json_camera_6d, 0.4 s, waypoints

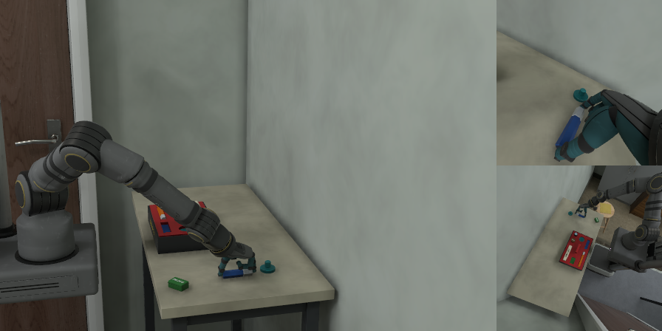R -26 263 1570, -12 77 63, 96 -6 27, 50, tips 13 -4 104, 13 82 106, 5 37 62. Base. Camera 703, 1 -96 -28
{"arm": {"position": [-0.026, 0.263, 1.570], "rotation": [-0.243, -0.638, 0.730, 0.962, -0.063, 0.265], "gripper": 0.050, "thumb": [0.013, -0.004, 0.104], "index": [0.013, 0.082, 0.106], "middle": [0.005, 0.037, 0.062]}, "base": [0.000, 0.000, 0.000]}

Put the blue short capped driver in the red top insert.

{"arm": {"position": [-0.038, 0.237, 1.574], "rotation": [-0.317, -0.630, 0.709, 0.935, -0.082, 0.345], "gripper": 0.035, "thumb": [0.013, 0.009, 0.106], "index": [0.013, 0.070, 0.108], "middle": [0.005, 0.037, 0.058]}, "base": [0.000, 0.000, 0.000]}
